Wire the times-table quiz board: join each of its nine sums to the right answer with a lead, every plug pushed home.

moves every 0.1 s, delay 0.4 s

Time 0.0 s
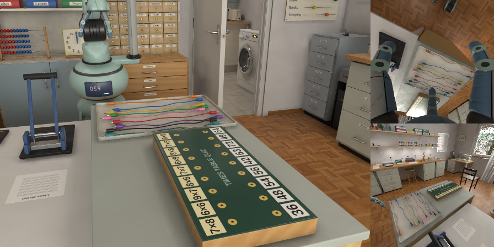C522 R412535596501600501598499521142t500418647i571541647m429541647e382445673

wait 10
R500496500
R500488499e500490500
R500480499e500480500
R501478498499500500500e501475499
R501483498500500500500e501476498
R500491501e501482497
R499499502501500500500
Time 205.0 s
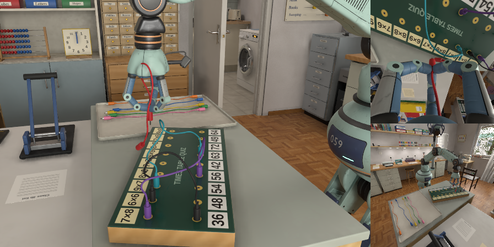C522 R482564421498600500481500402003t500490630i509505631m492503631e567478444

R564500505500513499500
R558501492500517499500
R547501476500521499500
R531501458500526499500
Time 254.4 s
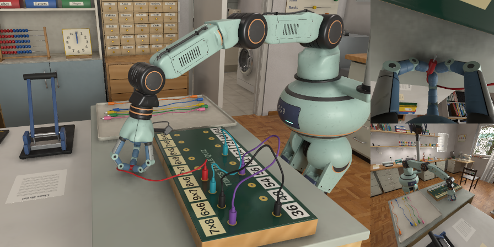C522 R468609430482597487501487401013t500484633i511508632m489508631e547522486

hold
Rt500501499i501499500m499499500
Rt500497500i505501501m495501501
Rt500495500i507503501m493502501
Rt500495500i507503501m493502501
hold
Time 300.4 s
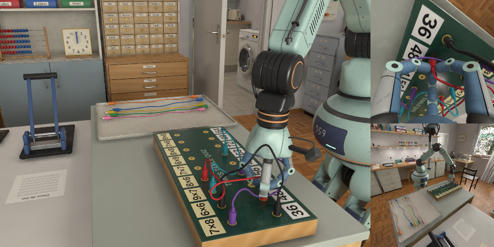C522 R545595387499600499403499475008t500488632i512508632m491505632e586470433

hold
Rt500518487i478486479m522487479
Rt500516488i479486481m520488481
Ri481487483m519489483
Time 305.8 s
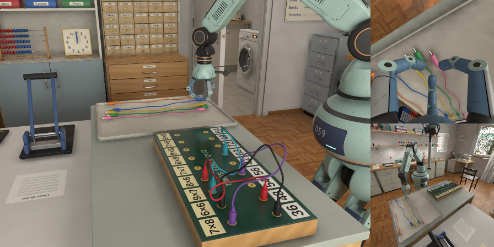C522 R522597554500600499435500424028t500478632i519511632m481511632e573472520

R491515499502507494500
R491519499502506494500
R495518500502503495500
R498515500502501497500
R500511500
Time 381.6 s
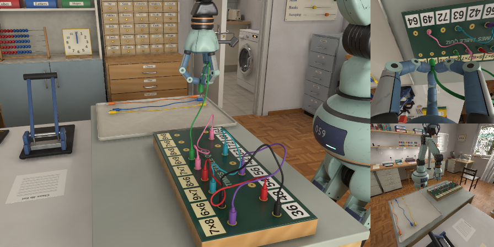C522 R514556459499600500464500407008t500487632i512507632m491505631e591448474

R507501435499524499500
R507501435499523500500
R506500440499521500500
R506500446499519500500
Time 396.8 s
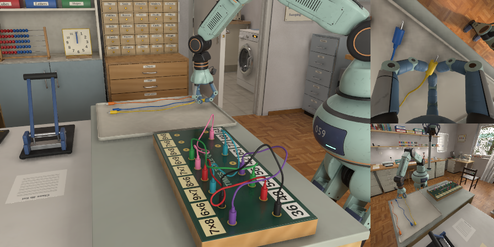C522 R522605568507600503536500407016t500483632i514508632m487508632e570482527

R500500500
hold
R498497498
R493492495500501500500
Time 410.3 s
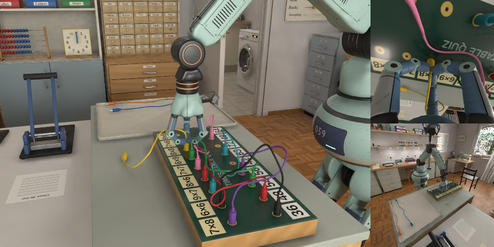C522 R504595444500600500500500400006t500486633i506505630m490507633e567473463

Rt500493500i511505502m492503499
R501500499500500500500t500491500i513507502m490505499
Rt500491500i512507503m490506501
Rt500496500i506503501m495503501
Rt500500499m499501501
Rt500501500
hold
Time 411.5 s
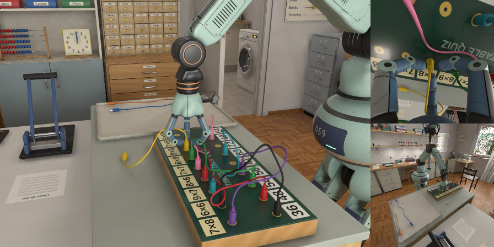C522 R505595444500600500500500400028t500478632i519511632m481511633e567473463

R497460501500496500500
R491458502500490500500
R472467504501482499500
R453479506501476499500
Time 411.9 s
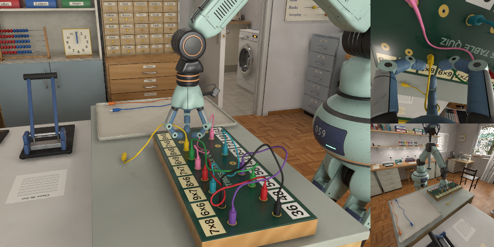C522 R505588444500600500500500400028t500478632i519511632m481511633e570469463

R440493508500473500500
R437504509500474500500
R443518509500479502500
R452529506500484504500
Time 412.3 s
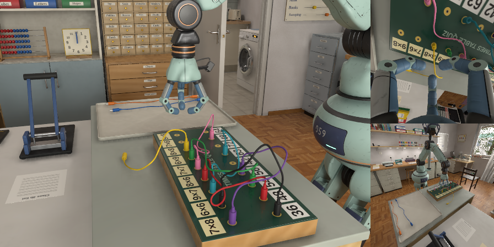C522 R499571444500600500515500401028t500478632i519511632m481511633e572465465

R464538505499491506500
R474545503499497507500
R481544502499500507500
R485540502499501506500
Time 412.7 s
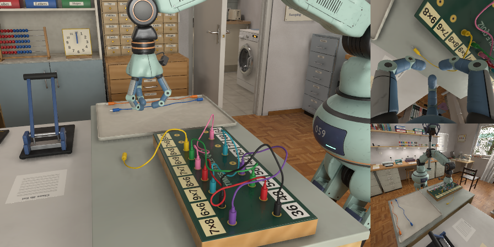C522 R477570447500600500547500412028t500478632i519511632m481511633e557489466

R489531501499501505500
R493522501499500504500
R497511500
hold
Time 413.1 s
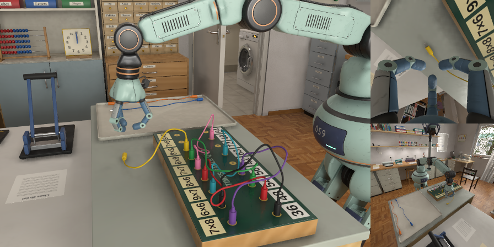C522 R462589449492600498557503418028t500478632i519511632m481511633e550509467

hold
hold
R499507500502500500500
R499514499504501501500
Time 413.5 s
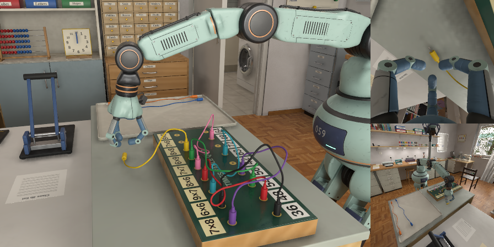C522 R458599449487599497556505417028t500478632i519511632m481511633e549515467

R499518498505501501500
R498517497505500501500
R499518498504500501500
R500515500503500500500
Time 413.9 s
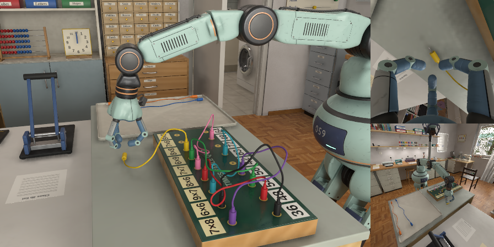C522 R458600449487599498556506417028t500478632i519511632m481511633e549516467

R500511500502500500500
R500508500
hold
Ri500501501
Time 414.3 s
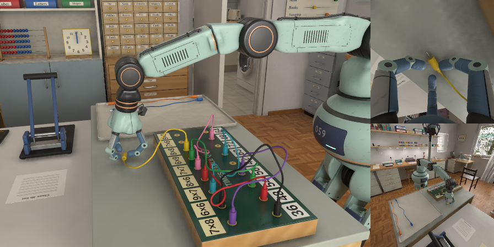C522 R458608449485599506555513418028t500478632i519511632m481511633e549524464

R499502500i500501502
hold
hold
hold
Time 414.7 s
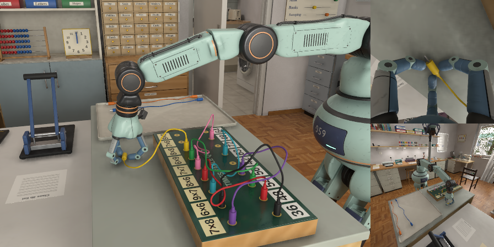C522 R458611449485599507555514418027t500478632i519510631m481511633e549528464

Ri501501502
Ri501501503
hold
R499503500
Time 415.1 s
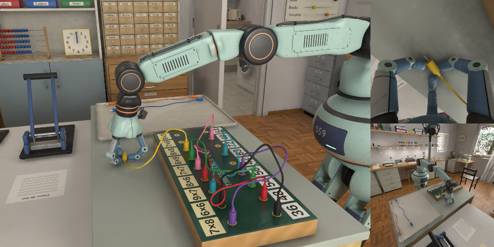C522 R458611449485599507555514418027t500478633i518510632m481511633e549529464

R499504501
Ri501502502
hold
R499504500i502502503
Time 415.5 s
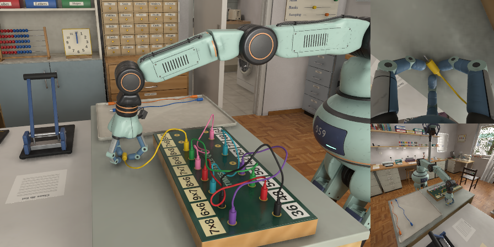C522 R458610449485599507555514418027t500478633i518510632m481511633e549529464

hold
Rt500505500i497498501m504497500
hold
Rt500505500i496498501m504497500
Rt500501500i499499501m505497500
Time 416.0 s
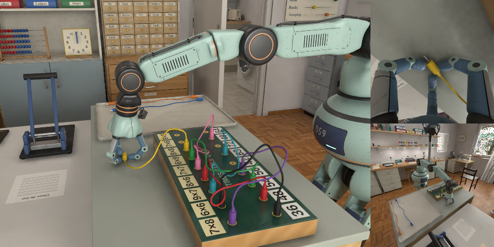C522 R458611449485599507555514418027t500478633i518511632m481511633e549529464

Rt500498500i502501501
Rm505498500
Rt500502499i499499500m502500498
Rt500504498i497498499m503499497
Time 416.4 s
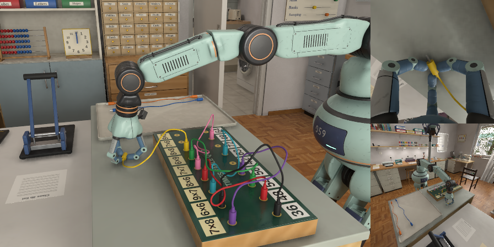C522 R458611449485599507555514418018t500483633i514509631m485508633e549529464

R500501500
R500498500t500502499
R500494500
R499491500i496498499
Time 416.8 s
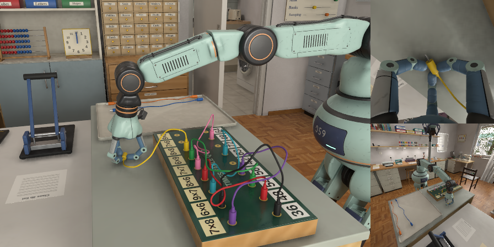C522 R458611449485599507555514418017t500481633i515509631m488507633e549529464

R500487500
R500480500499500499500
R501470501498503499500i496498498
R502462503497509498500m502501500
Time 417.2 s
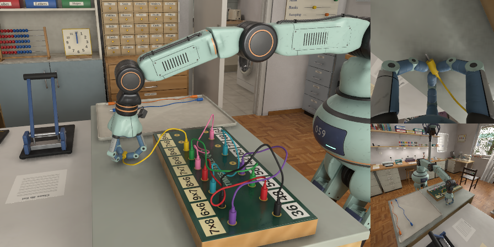C522 R458609449485599507555514418015t500483632i515508631m488506631e549527464

R504457505496520497500
R507461509495535496500
R511470515495545495500i496498497
R518485523496549492500
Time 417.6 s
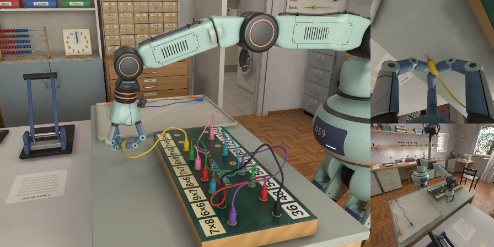C522 R458599449486599506553512416015t500483632i514508632m488506631e549520464

R521499528497547492500t500501500
R519512526498540496500
R515522520499530500500
R508534509499514501500
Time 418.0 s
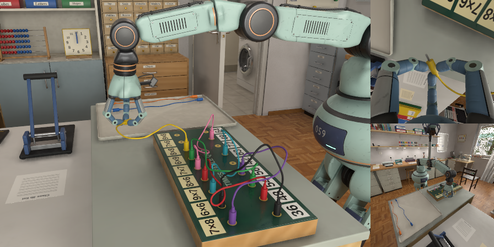C522 R462584454496600504501504400015t500483632i514508632m488507632e550514467

R502540502499504501500
R500537500499500502500
R500525500
R501512500
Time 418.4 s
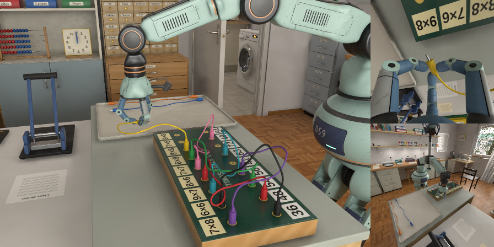C522 R468589463502600501452502412015t500483632i514508631m488507632e551503473

R500504500
hold
hold
R502500501i495498496m504500498
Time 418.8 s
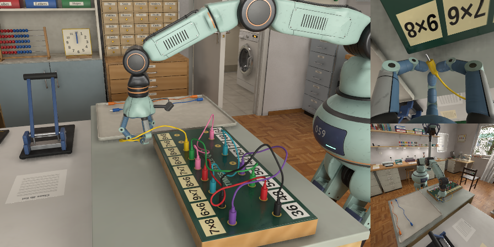C522 R469604464500600500449500414015t500483632i514508631m488507632e550508474

R505500501t500503498i492497495m506499497
R506500501i492496495
R505500501
R504498501
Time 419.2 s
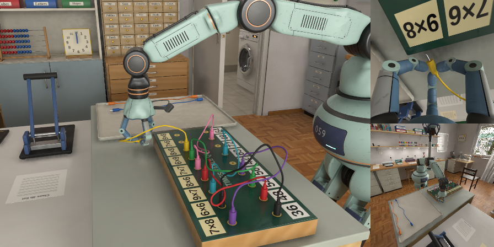C522 R469605464500600500449500414015t500483632i514508631m488507632e549509474

R504496501
R504494501
R504493501m506500497
R505494501
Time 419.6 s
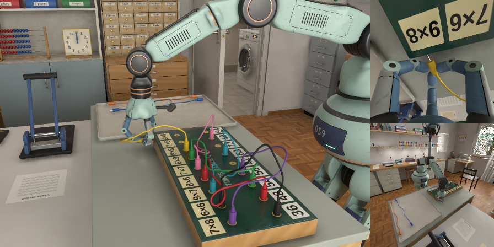C522 R471604465500600500450500413013t500485631i513509631m488506632e550505474

R505495501t500503498i495495497m505497496
R506495501
R507495501
R508496502
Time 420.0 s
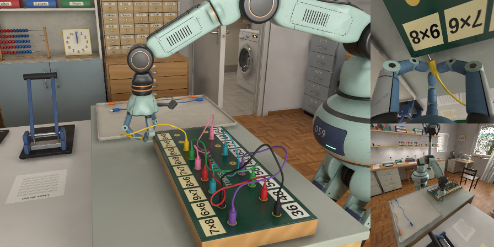C522 R472602465499600500450500414014t500484632i513510631m489507632e551503474

R508498502i494495496m505497498
R504498501i496498498m503499499
Rt500499501i497500499m502500500
Rt500499500m503500499
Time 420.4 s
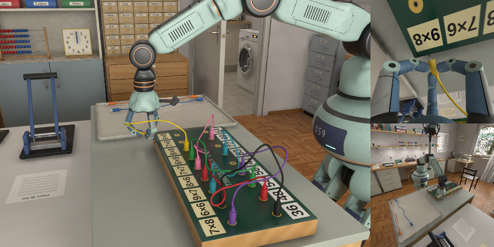C522 R473600465499600500450500414014t500485632i514509632m488507630e552499474

hold
Rt500500499i497499498
Rt500501500i496499498m504499498
Rt500502499i495498497m505499497
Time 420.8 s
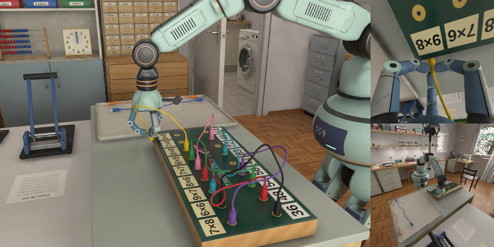C522 R475599466500600500449500414010t500487630i513506631m489505631e553496474

R496499500500497500500t500502499i494498496m506498496
R488498500500492500500t500502499
R483495501500485500500
R485493502500477500500
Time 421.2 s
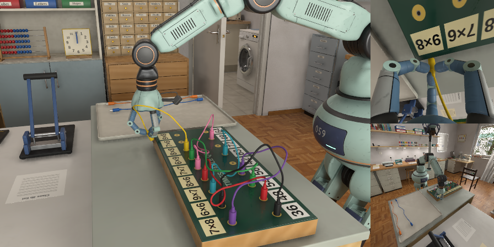C522 R475599466500600500449500414010t500486630i512506631m489505631e553496474

R489490503500471500500i494497496
R494488504501468500500
R498485504501471500500
R502480503500480500500
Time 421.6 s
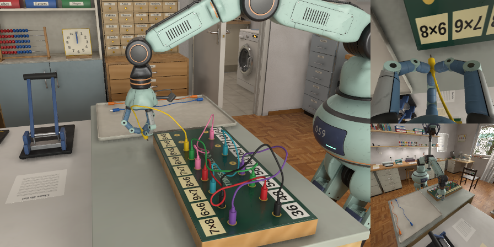C522 R470597466500600500465500406010t500487630i512506631m489505630e551501474

R506477503500488500500i494498496
R508477503500493500500t500500499i496499498m504500498
R507482502500495499500
hold
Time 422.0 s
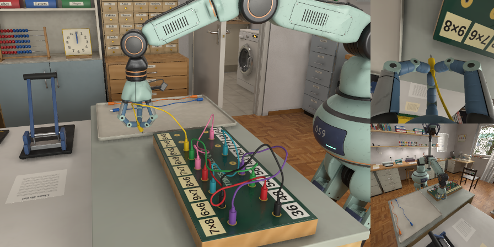C522 R468591467500600500508500400010t500487630i512506631m489505630e551503475

Rt500500501
R500500500500500500500t500500501
Rm504499498
Rt500501500
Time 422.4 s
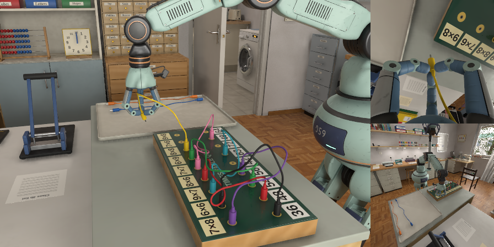C522 R471583468500600500519500402010t500487629i512506631m489505631e553494476

R505500500t500501499i496499497
R516499501
R532498502i495498497m505499497
R547498503t500502499
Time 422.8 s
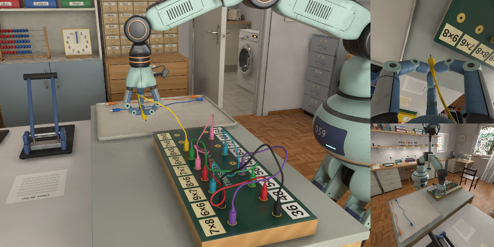C522 R471583468500600500519500402010t500486630i512506631m489505631e553494476

R557497503m505498496
R561497504i495498497
R561499504
R557501503
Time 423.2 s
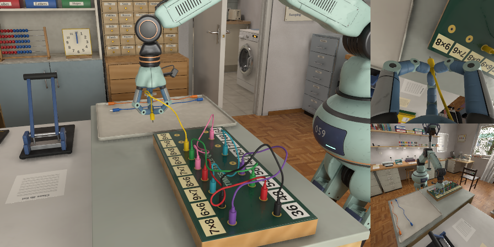C522 R480582469500600500518500402009t500486630i512506630m490505630e558484476

R545506502
R526516502
R510518501t500503498
R502511500
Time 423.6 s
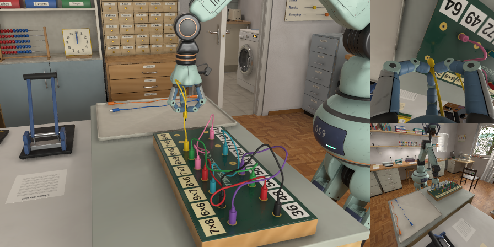C522 R506581471499600500518500402009t500486630i512506630m490505630e572464477

hold
hold
R506502505m505497496
R511505509
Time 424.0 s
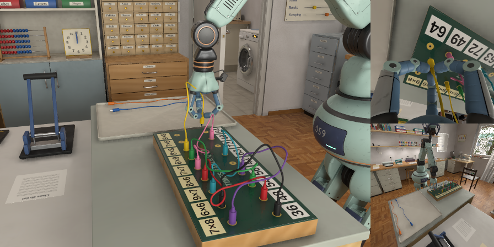C522 R516587472500600500518500402009t500486630i512506630m490505630e576460477

R510507508
R506508505
R502506502i496497497
hold
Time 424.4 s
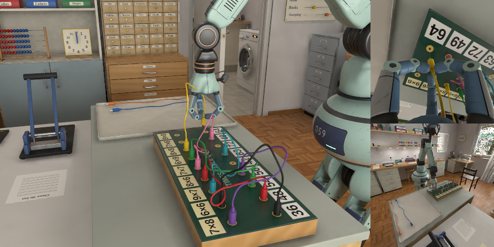C522 R518588473500600500518500402009t500486630i512506630m490505630e576460477

hold
hold
R500502499
R499504499
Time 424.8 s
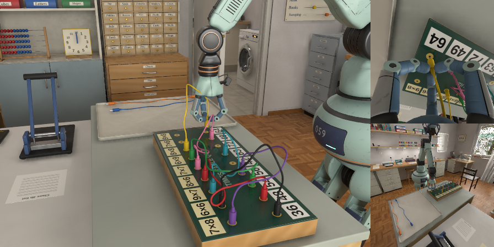C522 R520591475500600500518500402009t500486630i512506630m490505630e575460478

R499504499
R499504500
R500504500
R500503500
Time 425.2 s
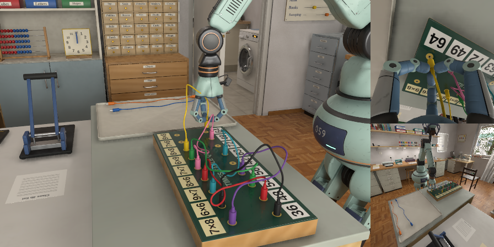C522 R520591475500600500518500402009t500486630i512506630m490505630e575460478

R500502502
R500501504
R501501505i496497498
R501501505
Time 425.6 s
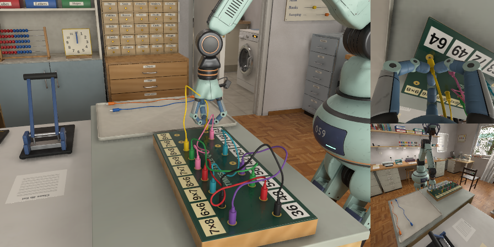C522 R520593475500600500518500402009t500486630i512506630m490505630e574461478

Ri496498498m504497497
R500501502
hold
hold
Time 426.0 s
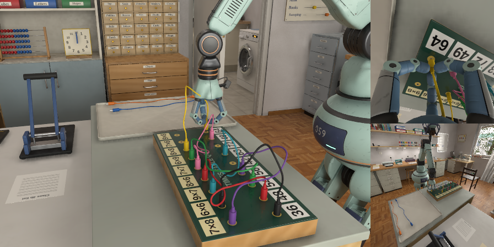C522 R520593476500600500518500402009t500486630i512505630m490504630e574461479

R500503500t500505496i493496496m507496495
R500506500t500511492i486492490m514492489
R500508500t500515489i481489484m519490483
R500509500t500515488i481489483
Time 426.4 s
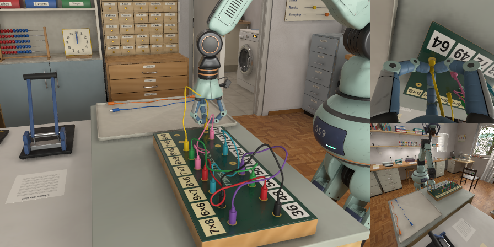C522 R520593477500600500518500402009t500486630i512505630m490504630e574461479

R500509500
R500511500500499500500
R500513500t500514490i480490483m520490483
R500512500i480489482m520490482
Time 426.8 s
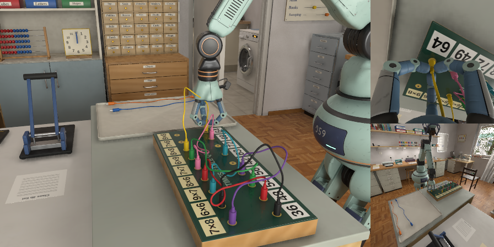C522 R520594477500600500518500402009t500487630i512505630m490504629e573462479

hold
hold
R501507501
R501503501
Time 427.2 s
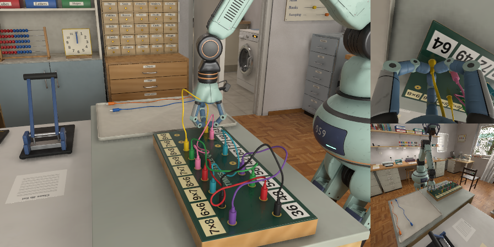C522 R520596477499600500519500402009t500487629i512506629m489504629e572463479

R501500501
R501498501
hold
hold
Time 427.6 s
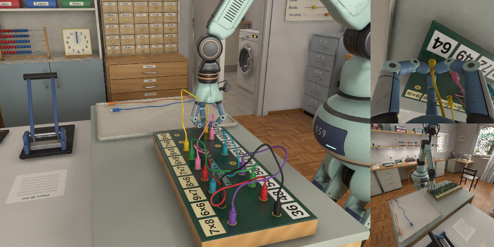C522 R520596477499600500519500402009t500487629i512506629m489504629e572463479

hold
Rt500511492i484491487m516492487
R501498500t500504497i494497496m506497496
Rt500499500i501500500m499500500
Rt500497500i503502500m497502500
Rt500494500i505503500m495503500
Rt500493501i506504501m493505501
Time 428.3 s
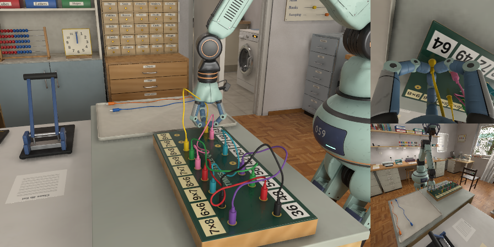C522 R520596477500600500519500402009t500487630i512506630m490504630e573463479

Ri505503502m494505502
Rt500497502
hold
Rt500499501i501501501
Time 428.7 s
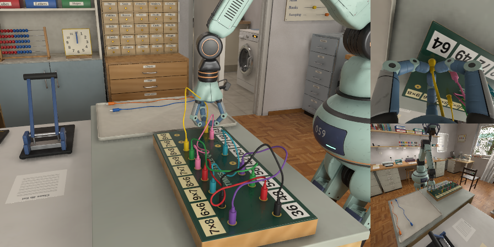C522 R520595477500600500519500402012t500485630i513506630m488505630e573462479

R500499500
R500492500
R500482500
R500471501
R501462501500501500500
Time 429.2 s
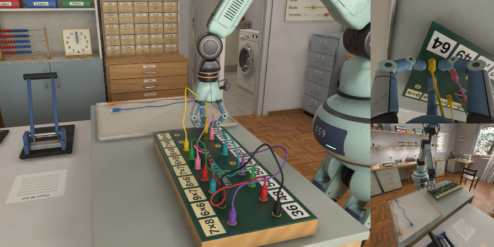C522 R520595477500600500519500402026t500479633i518510632m482510632e573462479

R501454503500504500500
R501452509500507500500
R501458528500512499500
R501468547500515499500
